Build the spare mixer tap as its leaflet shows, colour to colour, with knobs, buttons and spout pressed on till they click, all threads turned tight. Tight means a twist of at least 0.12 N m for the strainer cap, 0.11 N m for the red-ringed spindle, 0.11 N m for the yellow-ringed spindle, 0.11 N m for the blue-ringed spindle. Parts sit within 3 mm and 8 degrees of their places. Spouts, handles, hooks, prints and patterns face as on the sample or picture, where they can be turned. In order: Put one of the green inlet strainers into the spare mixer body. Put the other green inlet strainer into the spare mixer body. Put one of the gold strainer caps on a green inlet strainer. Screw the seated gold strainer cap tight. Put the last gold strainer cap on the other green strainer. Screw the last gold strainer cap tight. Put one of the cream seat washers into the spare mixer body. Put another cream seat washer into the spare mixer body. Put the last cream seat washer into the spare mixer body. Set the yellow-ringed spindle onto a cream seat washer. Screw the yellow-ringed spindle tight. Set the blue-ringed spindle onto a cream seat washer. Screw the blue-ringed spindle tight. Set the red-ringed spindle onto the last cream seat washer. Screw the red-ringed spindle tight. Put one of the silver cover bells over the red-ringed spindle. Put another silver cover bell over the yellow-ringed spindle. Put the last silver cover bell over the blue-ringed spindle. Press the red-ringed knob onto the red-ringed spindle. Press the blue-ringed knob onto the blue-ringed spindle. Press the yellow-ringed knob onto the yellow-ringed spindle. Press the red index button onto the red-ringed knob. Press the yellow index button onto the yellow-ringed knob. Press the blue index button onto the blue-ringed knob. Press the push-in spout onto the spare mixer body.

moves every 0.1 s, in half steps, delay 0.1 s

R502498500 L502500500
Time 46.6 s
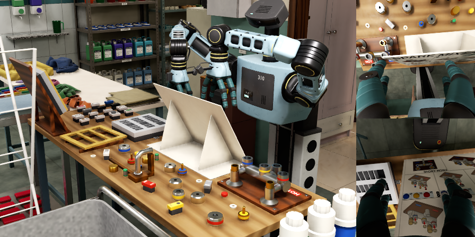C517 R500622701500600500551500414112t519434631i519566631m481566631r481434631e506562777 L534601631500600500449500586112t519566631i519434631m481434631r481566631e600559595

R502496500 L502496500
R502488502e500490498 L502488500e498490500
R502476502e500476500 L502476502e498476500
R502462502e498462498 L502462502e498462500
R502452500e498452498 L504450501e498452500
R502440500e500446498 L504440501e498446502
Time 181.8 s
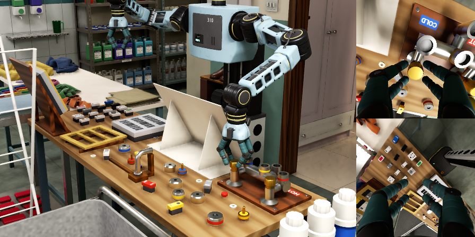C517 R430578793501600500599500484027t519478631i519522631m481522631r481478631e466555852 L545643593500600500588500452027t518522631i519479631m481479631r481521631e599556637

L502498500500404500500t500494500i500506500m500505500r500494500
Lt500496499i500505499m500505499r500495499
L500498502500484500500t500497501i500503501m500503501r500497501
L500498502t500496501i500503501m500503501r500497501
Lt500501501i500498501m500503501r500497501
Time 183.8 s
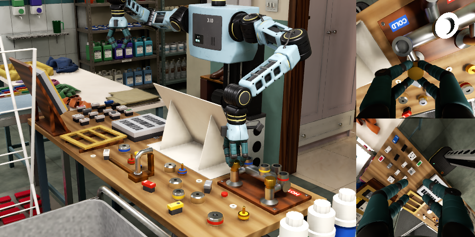C517 R430578793501600500599499484027t519478631i519522631m481522631r481478631e466555852 L545643593500600500509500400009t519512630i519487631m481489630r481511630e599556637

L502498500500644500500
L502498500498644500500
L502498500498644500500e498496498
L502498500498644500500
L502498500500644500500
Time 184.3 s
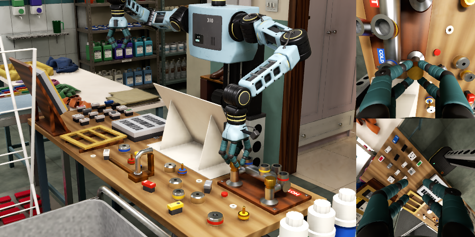C517 R430578793501600500599499484027t519478631i519522631m481522631r481478631e466555852 L545643593500600500417500444008t519511630i519487631m481489630r481511630e599556637

L502498500500644500500
L502498500500644502500
L502498500500644502500
L502498500500644502500
L500498500498644500500
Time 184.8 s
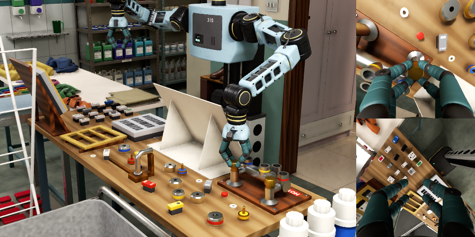C517 R430578793501600500599499484027t519478631i519522631m481522631r481478631e466555852 L545643593500600500412500547008t519512630i519487630m481489630r481511630e599556637

L500498500498644500500
L500498500498646500500
L500498500500644500500
L500498500500644500500e496496497
L500498500500644500500
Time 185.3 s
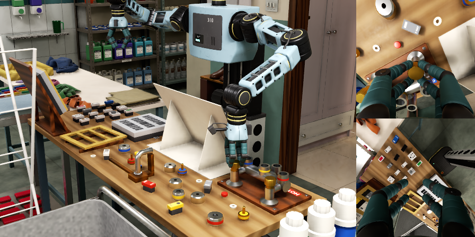C517 R430578793500600500599500484027t519478631i519522631m481522631r481478631e466555852 L545643593500600500489500599008t519512630i519487630m481489630r481511630e599556637

L500498500500636500500t499493497i501513494m501510495r501489495
L500498502500596500500t500498499i500504498m500503499r500496499
L500498502500550500500t500501500i500499500m500499500r500501500
Lt500503500i500497500m500497500r500503500
L500498502500504500500t500504500i500496500m500495500r500504500
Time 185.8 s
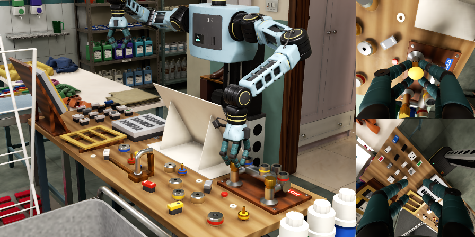C517 R430578793500600500599500484027t519478631i519522631m481522631r481478631e466555852 L545643593500600500568500574012t519514631i519485631m481488630r481513631e599556637

Lt499512500i500489500m500487500r500512500
Lt499513500i500488500m500485500r500514500
Lt499509500i500493500m500490501
L502498502t500502500m500496501r500504500
hold
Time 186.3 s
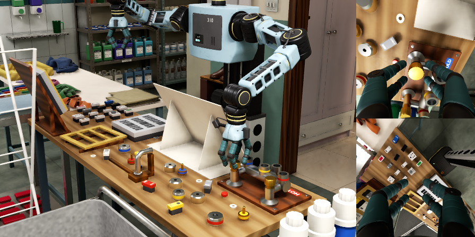C517 R430578793501600500599499484027t519478631i519522631m481522631r481478631e466555852 L545643593500600500568500573036t518527631i519475631m481475631r481527631e599556637

Lr500498500
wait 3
L500498502500452500500
L502498502500404500500
L502500502500368500500
L502500502500358500500
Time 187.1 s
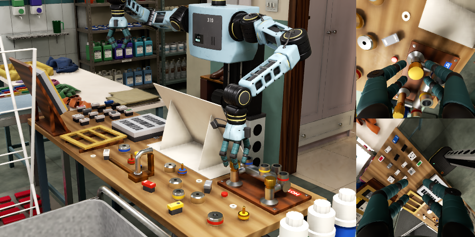C517 R430578793501600500599500484027t519478631i519522631m481522631r481478631e466555852 L545643593500600500550500587035t519525631i519475631m481475631r481525631e599556637

L502500502500356500500r500501501
L500498502500356500500
L500498502500356502500
L500498502500356500500
L502500502500356500500e500492498
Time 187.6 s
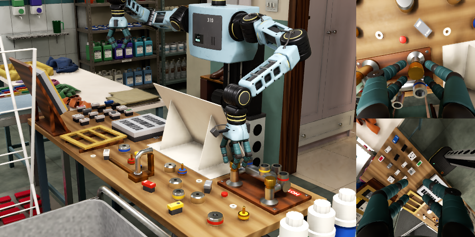C517 R430578793500600500599500484027t519478631i519522631m481522631r481478631e466555852 L545643593500600500458500591035t519525631i519475631m481475631r481525631e599556637

L502498502500356500500
L502498500500356500500
L502498502500356500500
L500500502500356500500
L501500504500356500500
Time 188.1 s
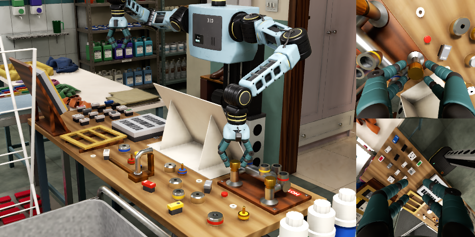C517 R430578793500600500599500484027t519478631i519522631m481522631r481478631e465555852 L545643593500600500400500505035t519525631i519475631m481475631r481525631e599555637

L500498502500356500500
L502498502500356500500
L502500502500356500500
L502500502500356500500
L500498502500356500500
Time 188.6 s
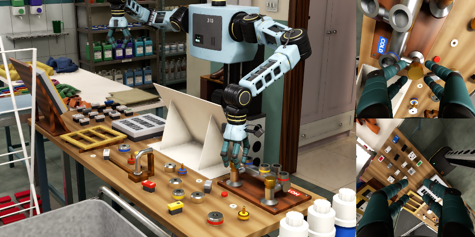C517 R430578793500600500599500484027t519478631i519522631m481522631r481478631e465555852 L545643593500600500448500415035t519525631i519475631m481475631r481525631e599556637

L502498502500356500500
L502498502500356500500
L500498502500356500500t500496501i500504501m500504500r500496500
L500500502500356502500t500497499i500505499m500507498r500493498
L500500502500356502500t500496500i500503500m500504500r500496500e496496497
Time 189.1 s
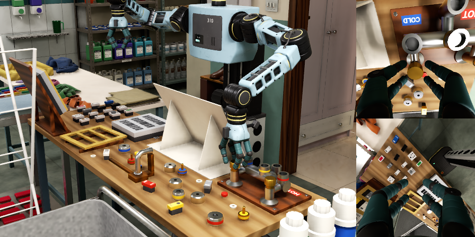C517 R430578793500600500599500484027t519478631i519522631m481522631r481478631e465555852 L545643593500600500559500420033t519525631i519476631m481475631r481525631e599556637

L502500500500356502500t500494499i500508498m500509498r500490498
L502498500502364500500t500497501i500504501m500503501r500497501
L502498502502404500500t500494500i500505500m500504500r500495500
L500498502500450500500t500495499i500507498m500507498r500493498
Lt500496500i500503500m500503500r500496500
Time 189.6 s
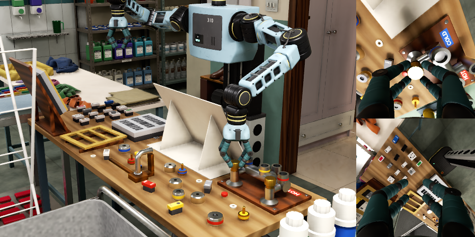C517 R430578793501600500599499484027t519478631i519522631m481522631r481478631e466555852 L545643593500600500600500507019t519518631i519483631m481483631r481517631e599556637

Lt500501501i500501501m500503501r500496501
Lt500501500i500498501m500502501r500502501
Lm500503501
Lt500493498i500508497m500507497r500491497
Lt500488496i500516493m500514493r500483493
Li500515494
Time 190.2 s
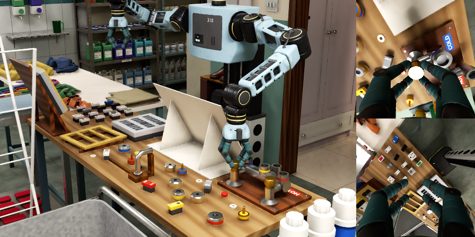C517 R430578793501600500599499484027t519478631i519522631m481522631r481478631e466555852 L545643593500600500599500514016t519517631i519484631m481488631r481514631e599556637

L502498502500508500500t500489495i500516493m500514493r500484492
L502498502500548500500
L500498502500594500500i500516493m500514493
L500498502500628500500t499490496r500485493
L500498502500642500500t499489495i500519491m500517491r500482491
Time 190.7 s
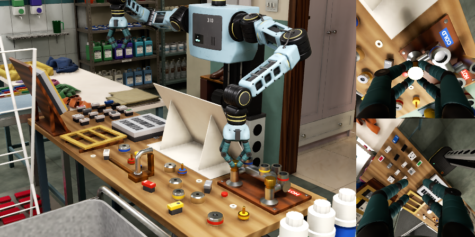C517 R430578793501600500599500484027t519478631i519522631m481522631r481478631e466555852 L545643593500600500600500490009t519512629i519487630m481490630r481510630e599556637

L502496502500646500500t499487495i500521490m500519490r500480490
L502496502500646500500i500522489r500479489
L502496502498646500500m500519490r500480489
L502498502498644500500
L502496502498644500500
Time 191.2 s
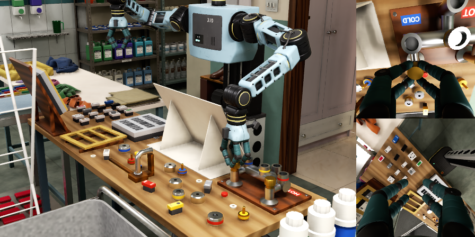C517 R430578793501600500599499484027t519478631i519522631m481522631r481478631e466555852 L545643593500600500539500408008t519511630i519487630m481490629r481509630e599556637

L502496502500644500500
L502498502500646500500e496496497
L502498500500646500500
L502496500500646500500
L502496500500646500500
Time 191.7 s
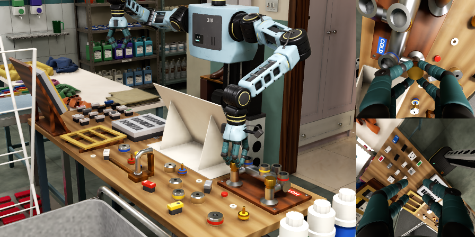C517 R430578793501600500599499484027t519478631i519522631m481522631r481478631e466555852 L545643593500600500437500422008t519511630i519487630m481490629r481509630e599556637

L502498500500646500500
L502498500498644502500
L502496500498644502500
L502496500500644502500
L502498498500646500500
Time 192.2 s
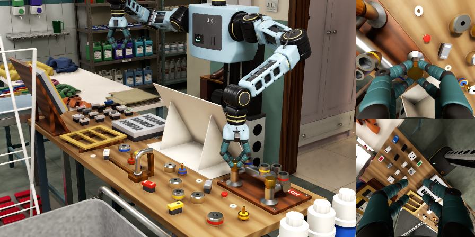C517 R430578793501600500599499484027t519478631i519522631m481522631r481478631e466555852 L545643593500600500400500509007t519511630i519488630m481490629r481509630e599556637

L502498498500646500500
L500496500498646500500
L500496500500646500500
L500496500500646500500e496496497
L500498500500638500500
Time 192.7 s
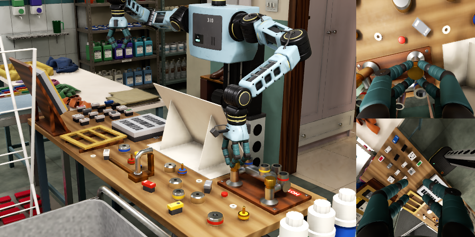C517 R430578793501600500599499484027t519478631i519522631m481522631r481478631e466555852 L545643593500600500472500596007t519511630i519488630m481490629r481509630e599556637

L500496500500596500500
L500496500500550500500
hold
hold
hold
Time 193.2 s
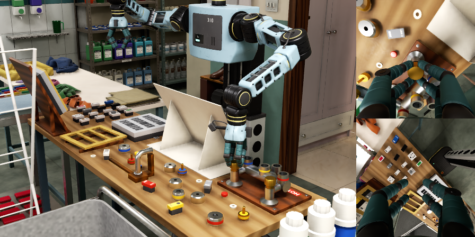C517 R430578793500600500599500484027t519478631i519522631m481522631r481478631e466555852 L545644593500600500536500593007t519511630i519488630m481491629r481510630e599556637

Lt499488494i500520489
Lt499494497i500513494m500511495r500488494
Lt499505500i500499499m500496500r500503499
Lt499512501i500488501m500486501r500514501
Lt499513501i500486501m500484501r500515501
Lt500512501i500486501m500483501r500515501
Lt500505501i500494501m500492501r500508501
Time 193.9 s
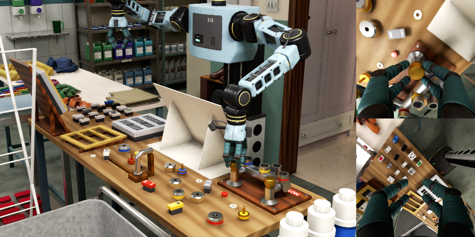C517 R430578793501600500599500484027t519478631i519522631m481522631r481478631e466555852 L545643593500600500535500594029t518523631i519478630m481479630r481522631e599556637

Lt500501500m500498500r500502500
Lt500498500
Li500501500m500502500r500501501
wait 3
L502500502500454502500
L502500502500408502500r500502500
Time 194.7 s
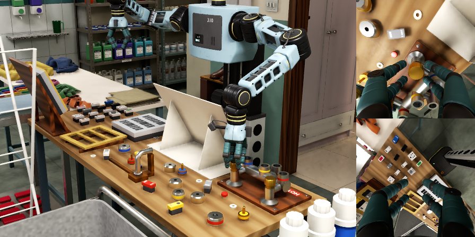C517 R430578793501600500599499484027t519478631i519522631m481522631r481478631e466555852 L545643593500600500535500594034t518525631i519475631m481475631r481524631e599556637

L502500502500372500500r500503500
L500498502500364500500r500501500
L500498502500362500500
L500498502500360500500r500499500
L502498502500360500500
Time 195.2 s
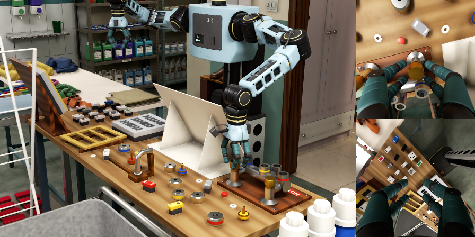C517 R430578793500600500599500484027t519478631i519522631m481522631r481478631e466555852 L545643593500600500455500589034t518525631i519475631m481475631r481526631e599556637

L500498502500360500500
L502498502500362500500
L500500502500362500500t500496500i500504500m500504500r500496500e496496497
L502500502500362500500t500496499i500507498m500506499r500493498
L500500502500360500500t500490497i500516495m500515496r500484495
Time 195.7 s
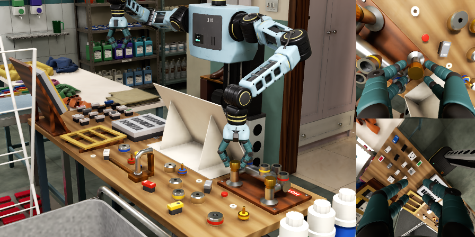C517 R430578793500600500599500484027t519478631i519522631m481522631r481478631e466555852 L545643593500600500400500506033t518524631i519475631m481476631r481525631e599556637

L502498502500360500500t500485495i500524491m500523492r500476491
L500498502500368500500t500488497i500518494m500518494r500482494
L500498502500408500500t500500503i500492504m500494503r500507503
L500498500500452500500t500502501i500500501m500502500r500499500
Lt500496498i500510496m500511495r500489496
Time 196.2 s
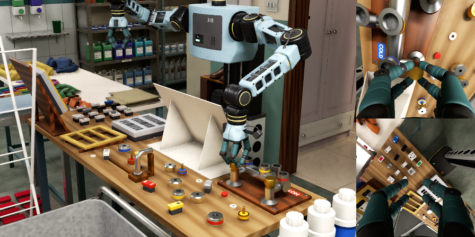C517 R430578793500600500599500484027t519478631i519522631m481522631r481478631e466555852 L545643593500600500439500421008t519513629i519489628m481487629r481512628e599556637

L502500500500504500500t500490495i500519491m500520490r500480491
L502500500500546500500t500495498i500511496m500512495r500489496
L502500500500584500500t500495498i500512495m500512495r500488495
L500498500500580500500t500494498i500514494m500514494r500486494
Lt500493497i500516492m500517492r500483492
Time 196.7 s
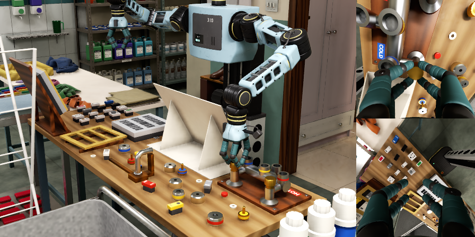C517 R430578793501600500599499484027t519478631i519522631m481522631r481478631e466555852 L545643593500600500428500431007t519512628i519489629m481489628r481511629e599556637

hold
Lr500484492
hold
L502500500500506500500
L502500500500534500500
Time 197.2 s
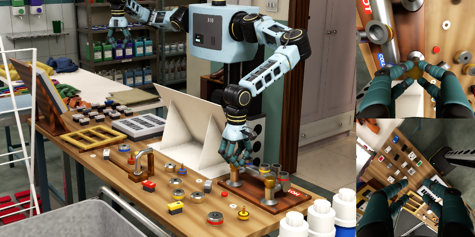C517 R430578793500600500599500484027t519478631i519522631m481522631r481478631e466555852 L545643593500600500416500447006t519511628i519489628m481490628r481511628e599556637

L502500500498558500500
L500498500498554500500
hold
L500498500500512500500
hold
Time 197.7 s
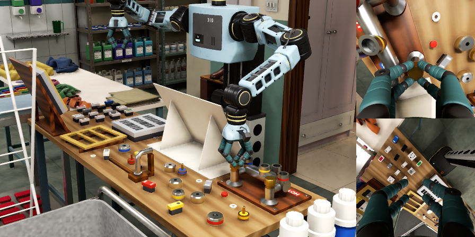C517 R430578793501600500599499484027t519478631i519522631m481522631r481478631e466555852 L545643593500600500404500472005t519511628i519489628m481490628r481511629e599556637

hold
hold
L500500500500520500500
L500500500500536500500
L500498500500534500500
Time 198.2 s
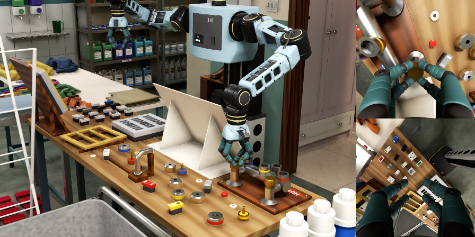C517 R430578793500600500599500484027t519478631i519522631m481522631r481478631e466555852 L545643593500600500402500479005t520511628i519489628m481490628r481511629e599556637

hold
hold
Lm500513493
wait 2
Lt499500500i500510496m500506497r500490496
Lt498509502i500496500m500493501r500504500
Lt498515503i500487502m500483503r500513502
Lt499516503i500486502m500482503r500515502
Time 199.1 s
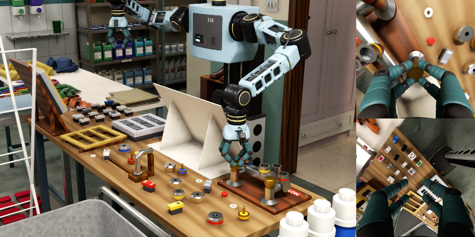C517 R430578793500600500599500484027t519478631i519522631m481522631r481478631e465555852 L545643593500600500401500490008t520511628i519487629m481491628r481513629e599556637

L502500498t499512502i500486502m500482503
L502500500500502500500t500504501i500494501m500492501r500506501
Lm500498500
L504498503i500501500
L504492503t500499500
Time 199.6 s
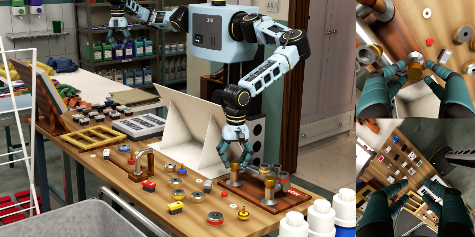C517 R430578793501600500599499484027t519478631i519522631m481522631r481478631e466555852 L544643593500600500400500491038t519527631i519473631m481475631r481526631e599556637

L502486502m500498501
L502476502m500497501
L500468502
L502462502m500499500
L502460502t500494500i500506500m500507500r500494500
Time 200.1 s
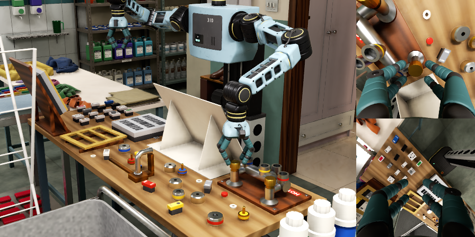C517 R430578793500600500599500484027t519478631i519522631m481522631r481478631e466555852 L545640593500600500400500491036t519526631i519474631m481473631r481526631e600555637

L500466502t500488500i500512500m500513500r500488500
L500474502t500488500i500512500r500488500
L502486502t500489500i500512500m500511500r500488500
Lt500495498i500507498m500508497r500493498
Lt500497500i500504500m500504500r500496500
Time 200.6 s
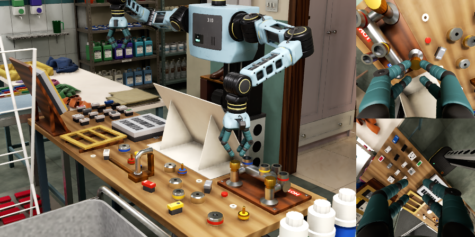C517 R430578793501600500599499484027t519478631i519522631m481522631r481478631e466555852 L545634593500600500400500491015t519515631i519484631m481484631r481516631e602554638

Lt500495498i500507497m500507497r500494497
L500498502t500490496i500514494m500514494r500486494
Lt500499499i500503499m500503499r500497499
Lt500496498i500508497m500508497r500492497
Lt500503502i500497502m500497502r500503502
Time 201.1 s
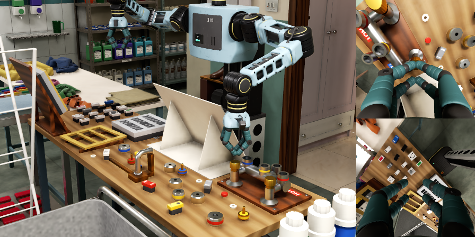C517 R430578793501600500599500484027t519478631i519522631m481522631r481478631e466555852 L545633593500600500400500491000t519507629i519494628m481494628r481506628e602554638

Lt500499500i500502499m500503499r500498499
Lt500501501i500498501m500499501r500501501
Lt500508503i500491503m500492503r500508503
Lt500524506i500477506m500473507r500524506
Lt500541504i500456505m500461505r500542505
Lt500542501i500456502m500451500r500548501
Lt500531497i500459497m500465497r500536497
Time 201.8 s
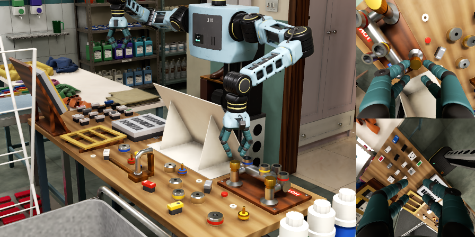C517 R430578793501600500599499484027t519478631i519522631m481522631r481478631e466555852 L545633593500600500400500491038t519529636i519475635m481474635r481526635e602554638

Lt500521496i500475495m500474495r500525495
Li500486496
Lt500507498
L504498499t500496499i500504499m500503499r500496499
L510498497500498502500t500489499i500511499m500511499r500489499
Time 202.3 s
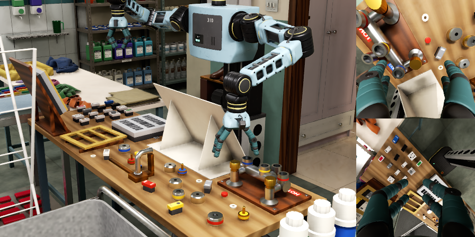C517 R430578793501600500599500484027t519478631i519522631m481522631r481478631e466555852 L545633593500600500400500491112t519565632i519436632m481436632r481564632e602554638

L521494493500494502500i500512500r500489500
L536490485498488500500t500490500i500511500m500511500r500489500
L550488479498484500500t500489500i500512500m500511500r500489500
L557486474500482500500t500488496i500512496m500512496r500489498
L559486474500482500500t500489492i500511492m500511493r500489493
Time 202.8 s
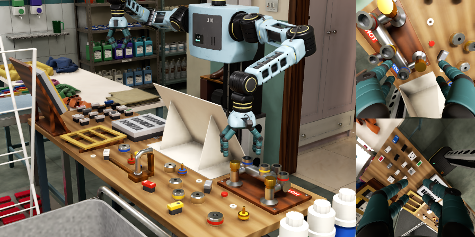C517 R430578793501600500599499484027t519478631i519522631m481522631r481478631e466555852 L550632591500600500401500485085t519551631i519449631m481449631r481551631e604552639

L550488477500484500500t500485484i500515485m500514486r500487487
L538490485500488500500t500485484i500515484m500516484r500484483
L521494491t500488487i500513486m500513486r500486485
Lt500492492i500509490m500510490r500490489
Lt500498497i500503496m500503496r500496496
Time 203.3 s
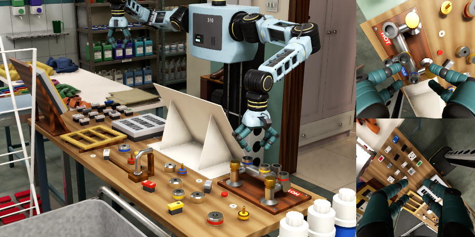C517 R430578793500600500599500484027t519478631i519522631m481522631r481478631e466555852 L560630586499600500403499475042t519529613i519470615m481470616r481531616e608551641

Lt500498498i500502497m500502497r500498497
Lt500500499i500501500m500500499r500499500
Lt500497498i500505498m500504498r500495498
Lt500499500i500501500m500501500r500500499
Lt500496498i500505497m500506497r500495497 B506502498
Lt500501500i500499499m500500499r500501499 B516504495
